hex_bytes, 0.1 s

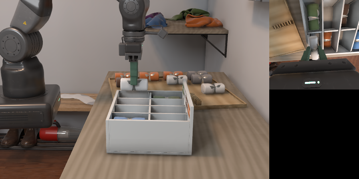R -2 283 1084, 0 100 0, -5 0 -100, 28. Base. Camera 419, 0 28 96, 100 0 0

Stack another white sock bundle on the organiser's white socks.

7FF8157FC800800800DD5800800800
